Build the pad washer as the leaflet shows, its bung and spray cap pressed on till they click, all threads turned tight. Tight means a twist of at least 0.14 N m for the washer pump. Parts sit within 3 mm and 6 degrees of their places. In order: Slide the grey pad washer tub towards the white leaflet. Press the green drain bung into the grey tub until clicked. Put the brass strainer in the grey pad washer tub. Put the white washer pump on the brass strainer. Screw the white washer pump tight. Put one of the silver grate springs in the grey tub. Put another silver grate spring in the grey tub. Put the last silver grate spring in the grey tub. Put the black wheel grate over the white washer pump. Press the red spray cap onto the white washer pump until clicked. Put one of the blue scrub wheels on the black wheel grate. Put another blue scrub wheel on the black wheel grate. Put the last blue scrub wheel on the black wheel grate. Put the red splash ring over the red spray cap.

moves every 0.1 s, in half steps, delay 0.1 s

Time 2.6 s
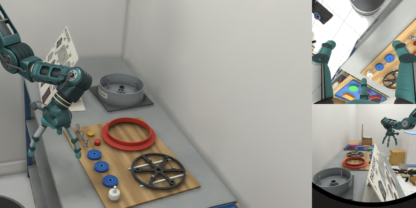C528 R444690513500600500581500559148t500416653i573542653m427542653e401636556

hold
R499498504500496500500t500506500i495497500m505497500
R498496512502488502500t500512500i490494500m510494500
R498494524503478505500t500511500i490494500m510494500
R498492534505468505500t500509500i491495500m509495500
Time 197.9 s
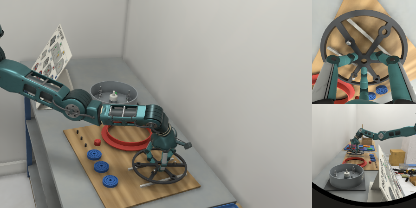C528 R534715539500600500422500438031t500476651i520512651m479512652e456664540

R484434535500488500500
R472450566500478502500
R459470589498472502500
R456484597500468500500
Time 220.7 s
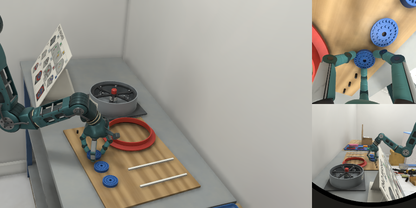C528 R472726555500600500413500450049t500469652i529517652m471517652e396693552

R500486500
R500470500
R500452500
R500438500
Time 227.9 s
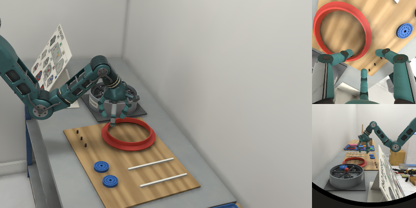C528 R485700575501600500413501450065t500459652i535520652m465520652e418684558

R490510394498524502500
R490512394498526500500
R490518398498526500500
R491526412498522500500
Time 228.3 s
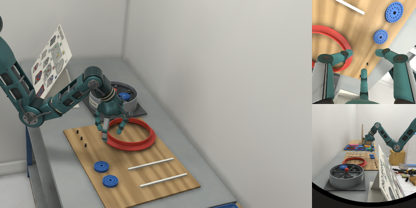C528 R482702551500600500405500468065t500459652i535520652m465520652e414686549

R492532432498518500500
R496532458500512500500
R499528478500506500500
R500516492
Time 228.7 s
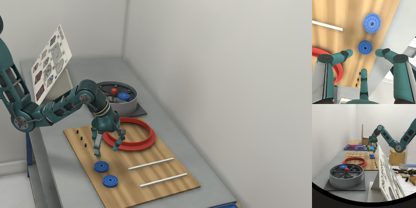C528 R481709538499600500402500479065t500459652i535520652m465520652e410688546

hold
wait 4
R500500502
hold
hold
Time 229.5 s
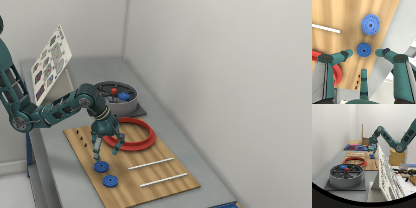C528 R481710538500600500402500479065t500459652i535520652m465520652e410688546

hold
R498516500
R498536498
R498552498
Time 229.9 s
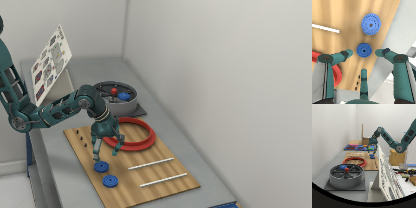C528 R481714538499600500402499479065t500459652i535520652m465520652e408689547

R498560498
R498554500
R498538500
R500520500500500498500
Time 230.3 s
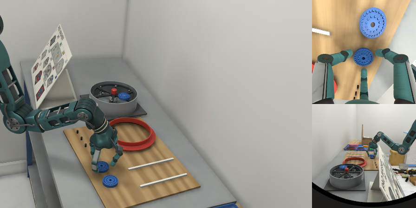C528 R480725537499600500402499479065t500459652i535520652m465520652e403691547

hold
hold
Rt500502500i498499500m502499500
Rt500504500i496498500m504498500
Rt500504500
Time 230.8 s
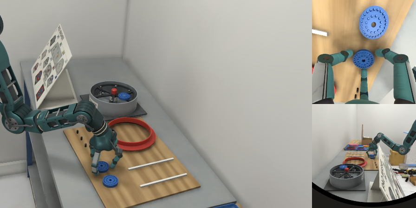C528 R480726537500600500402500480062t500461652i534520652m466520652e403691548

Rt500504500i496498500m504498500
Rt500504500i496498500m504498500
Rt500504500i496498500m504498500
Rt500500501i499500500m501500500
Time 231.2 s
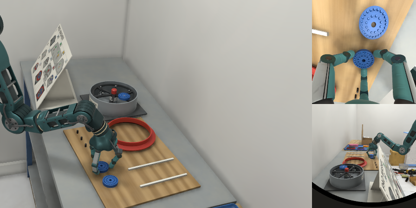C528 R480726537500600500402500480053t500465652i530517652m470517652e403691548

Rt500505499i493496498m508496498
Rt500512496i485491494m515491494
Rt500517494i480488492m520488492
R500498500i481489492m519489492
R500486500
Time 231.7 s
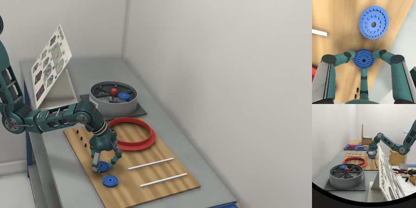C528 R480726537500600500402500480048t500467652i528516652m472516652e403691548

R500468500
R500448500
R500432502
R500426506
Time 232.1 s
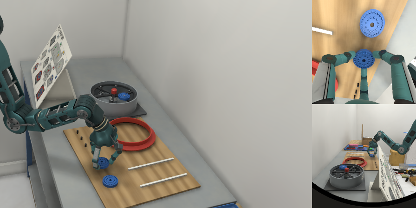C528 R480717537500600500402500479048t500467652i528516652m472516652e406689547

R501428516500496502500
R501436548500486502500
R501450584500478500500
R499468610500472500500
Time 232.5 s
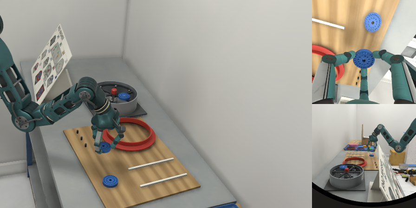C528 R480702545500600500404500473048t500467652i528516652m472516652e413686549

R499484626500468500500
R500492632500468500500
R500496630502468502500
R500496630502468502500
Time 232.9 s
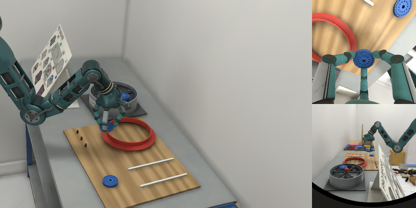C528 R480699573500600499413500451048t500467652i528516652m472516652e416685560

R500496630502470500500
R500496632502472500500
R500496630502474500500
R500496630502474500500
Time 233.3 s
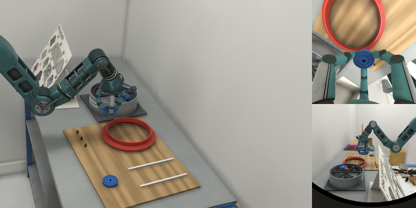C528 R480698602500600499426499432048t500467652i528516652m472516652e420680573

R500496630502476500500
R500494630502478498500
R502494630502478498500
R502496630502478500500
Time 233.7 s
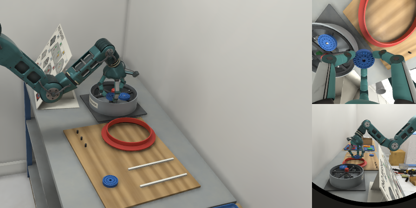C528 R480697631500600499440499420048t500467652i528516652m472516652e423672588

R502496630502480500500
R501500624502482498500
R501504616502484498500
R502514596502486500500
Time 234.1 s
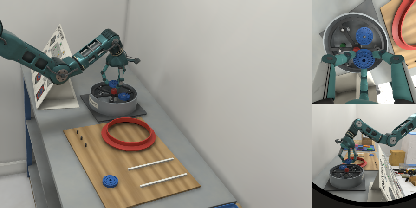C528 R480697659500600499453499412048t500467652i528516652m472516652e426658603

R502522574502490500500
R503528546502494498500
R503526522
R504516506
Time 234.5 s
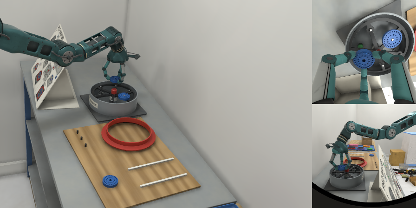C528 R480702673500600499459499409048t500467652i528516652m472516652e427648610

R504504500502500500500
R502500498
hold
R500502498
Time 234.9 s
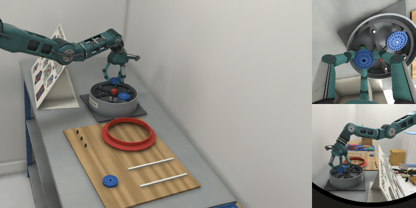C528 R480703674500600500459500409048t500467652i528516652m472516652e427648610

R502512498
R502522498i482489492m518488492
R502522500m518488492
R502518500i482489493m518488493
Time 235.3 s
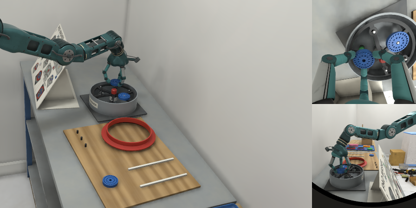C528 R480706673500600500459500409048t500467652i528516652m472516652e427648610

R500512500i483489493m518488493
R500512500i483489493m518488493
R500514500i483489493m518488493
R500514500i483489492m518488492
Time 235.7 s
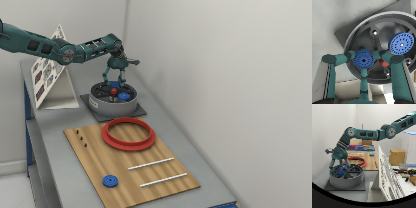C528 R480710673500600500459500409048t500467652i528516652m472516652e428648610

R500510500i483489493m518488492
Ri483489493m518488492
Ri483489493m518488492
Ri483489493m518488492
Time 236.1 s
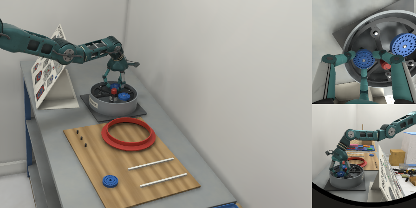C528 R480711673500600500459500409048t500467652i528516652m472516652e428648610

Rt500512496i487491495m513491495
Rt500504499i495497499m505497499
R500498500t500499500i501500500m499500500
Rt500499500
R500494500t500498500i501501500m499501500
R500482500t500498500i502501500m498501500
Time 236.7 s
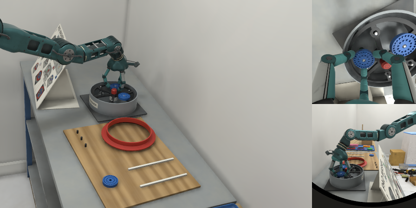C528 R480711673500600500459500409052t500465652i530517652m470517652e428648610

R500470498t500494500i505503500m495503500
R500452494i505503500m495503500
R501440484500502500500
R503446452500508500500i502501500
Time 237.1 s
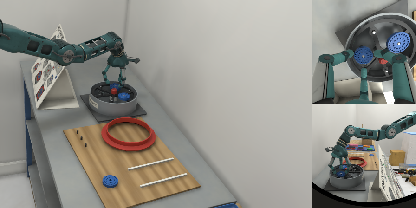C528 R480703673500600500459500409063t500460652i534520652m466520652e427650608

R505460420500512500500i501501500
R508478397500514502500
R508494391498516502500
R507504389498516502500
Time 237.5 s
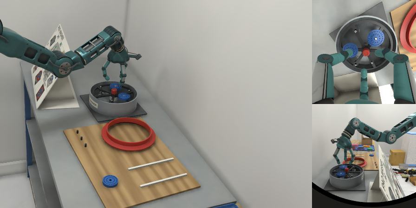C528 R482695655501600501450501413065t500459652i535520652m465520652e426663597

R507508389498516502500
R507508387498516502500
R507508389498518500500
R507508389498518500500
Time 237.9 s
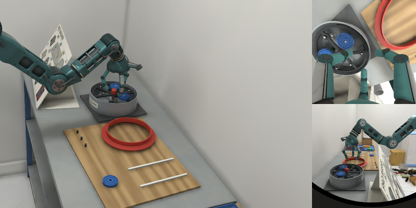C528 R483696630500600501440500420065t500459652i535520652m465520652e424673584

R507508389500518500500
R508506391500520500500
R508506391498520502500
R507506389498520502500
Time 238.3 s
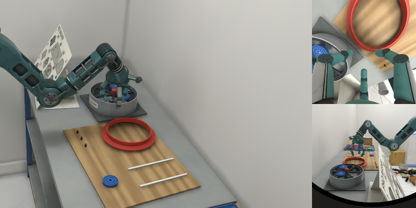C528 R485698606501600501429501430065t500459652i535520652m465520652e422679572

R507508389498522500500
R508506391498522500500
R508506391498522500500
R508506391500524500500
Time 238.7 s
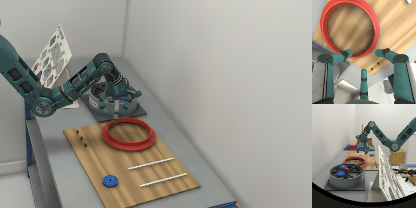C528 R486699582500600500418500442065t500459652i535520652m465520652e420682561

R508508391500524500500
R508506391498524500500
R507506389498526500500
R508506391498526500500
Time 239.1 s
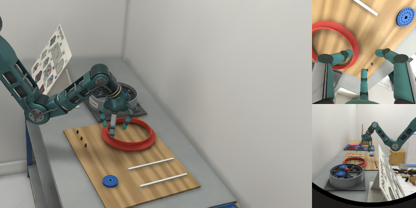C528 R488700557500600500409500459065t500459652i535520652m465520652e419683551

R508506391498526500500
R508510391500526500500
R508514395500526500500
R507522409498522500500
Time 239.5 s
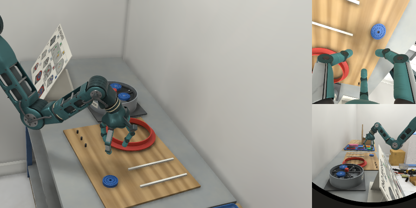C528 R490703533500600501402500478065t500459652i535520652m465520652e420682541

R504530428498518500500
R503532456498512500500
R501528478498506500500
R500516492
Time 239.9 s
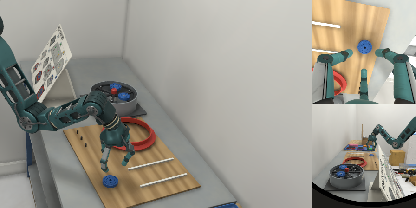C528 R491709519499600500401499490065t500459652i535520652m465520652e418682538

hold
hold
R500514502500506498500
R500532502500512498500
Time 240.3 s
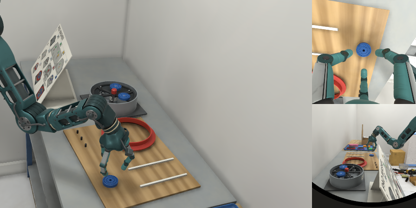C528 R491710519500600500400500491065t500459652i535520652m465520652e417683538

R500550502500514500500
R502560500500512500500
R500554500
R500538500500502498500
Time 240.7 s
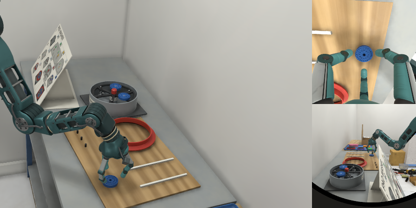C528 R491722519500600500400500500065t500459652i535520652m465520652e414685540

R500520500
R500506500
hold
hold
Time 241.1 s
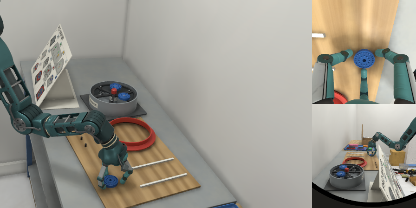C528 R491726519501600500400501500065t500459652i535520652m465520652e413686540

Rt500505500i496497500m504498500
Rt500510500i492495500
Rt500505500i496498500m504498500
Rt500505500i496498500m504498500
Rt500499500i501500500m501500500
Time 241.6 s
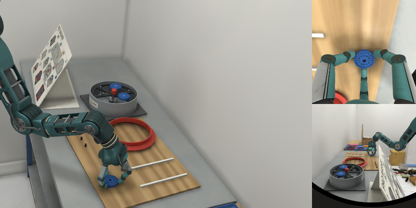C528 R491726519501600500400501500054t500466652i530518652m468518652e413686540

Rt500506498i492496498m507496498
Rt500512496i484491495m515491495
Rt500517494i479488491m521488492
R500492500
R500478500
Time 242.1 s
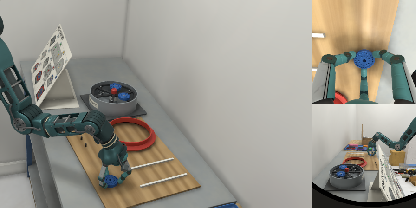C528 R491725519501600500400501500050t500468652i528516652m470517652e413685540

R500460500i481489492
R500440500
R498428502
R498424508500498502500
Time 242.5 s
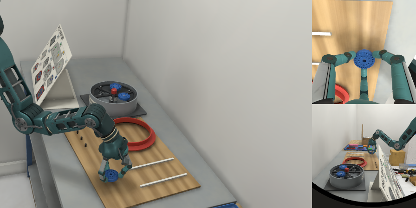C528 R491715519501600500400501500050t500468652i528516652m470517652e416684539

R496432530500490502500
R490442565500480500500
R482458597500470500500
R479478617500464502500
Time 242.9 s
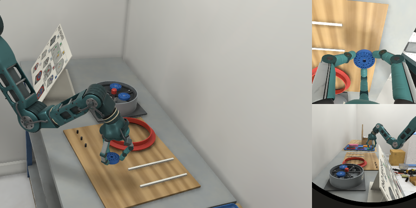C528 R489701529501600500401501490050t500468652i528516652m470517652e419682543

R477490626500462502500
R477494628502462502500
R478496630502464502500
R477496628502464502500
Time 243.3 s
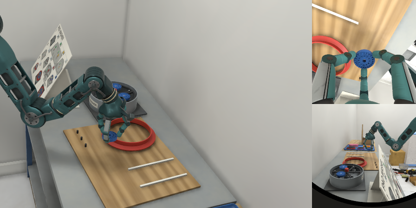C528 R484699557500600500408500462050t500468652i528516652m470517652e418684554

R477496628502464500500
R478496630502466500500
R478496630500468500500
R477494628500470500500
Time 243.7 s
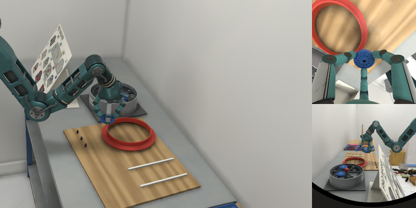C528 R479698585500600500421500439050t500468652i528516652m470517652e417684565

R477496628502470502500
R477496628502472500500
R477494628502474500500
R477494628502474500500
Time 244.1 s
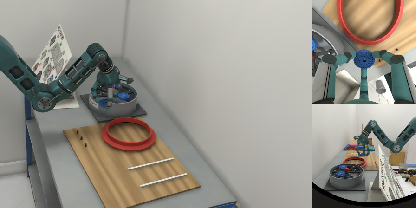C528 R474697614500600499437499423050t500468652i528516652m470517652e418680578

R477498626502474500500
R479502619502476500500
R482510603502480500500
R487520583502484500500
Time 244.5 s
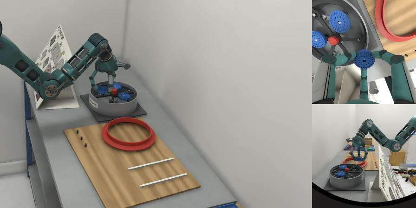C528 R469697641499600499452499412050t500468652i528516652m470517652e418674591

R491526559502490500500
R496526532502494500500
R499520512
R500510502
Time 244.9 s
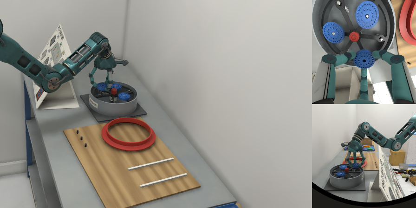C528 R467702652499600500459499409050t500468652i528516652m470517652e417672595

hold
hold
R502510500500500498500
R504522502
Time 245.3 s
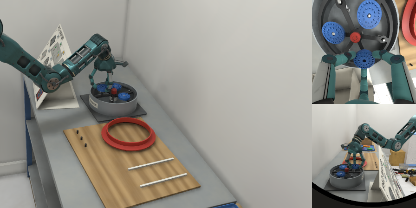C528 R467703652500600500459500409050t500468652i528516652m470517652e417673594

R502522502
R502516500
R500514500
R500512500
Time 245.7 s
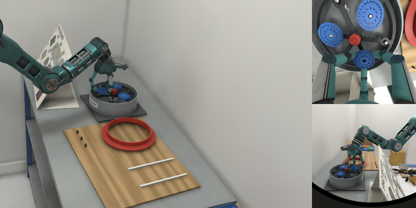C528 R468708652500600500459500409050t500468652i528516652m470517652e416674594

R500514500
R500516498
hold
R500502500
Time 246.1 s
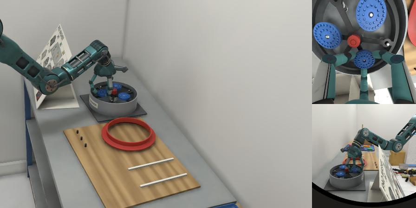C528 R468711652500600500459500409050t500468652i528516652m470517652e415675593

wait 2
Rt500511497i485492495m515491495
R500498500t500504499i495497499m505497499
R500496500t500499500i501500500m499500500
R500494500t500499500
R500484500t500498500i501501500m499501500
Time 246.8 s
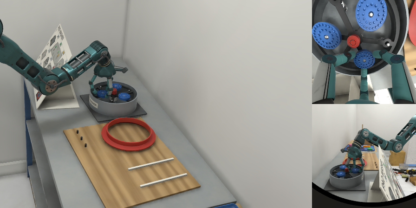C528 R468710652500600500459500409053t500467652i530517652m468518652e415674593

R500470500t500498500i502501500m498501500
R502454496500502500500t500494500i505503500m495503500
R509444485500504500500t500492500i507504500m494504500
R526450458500510500500m496502500
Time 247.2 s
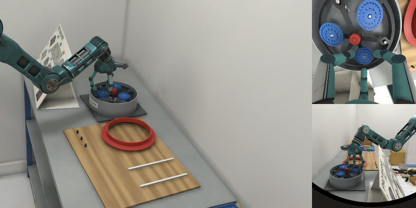C528 R468703652500600500458500409061t500462652i533519652m465520652e418672594

R542464431500518500500t500496500m498501500
R551486415500522500500
R555504409500524500500
R555512409500524502500
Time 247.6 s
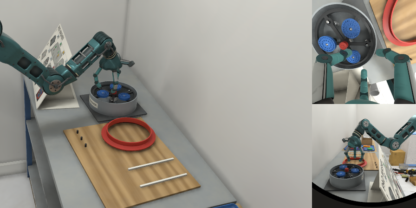C528 R477697636501600501446501416069t500457652i537521652m463522652e422673587

R555512411500524500500
R555514409498524500500
R555516409498524500500
R553518411500524500500
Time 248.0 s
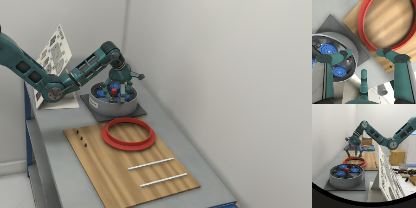C528 R489700616500600500431500427070t500457652i537522652m463522652e426674577

R551524415500522500500
R544532427498518498500
R535534444498514498500
R522532465500510500500
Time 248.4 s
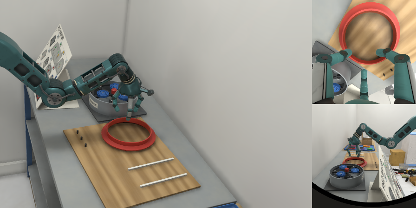C528 R500706599500600500421500439070t500457652i537522652m463522652e428675570

R511528483
R504516494500502498500
hold
hold
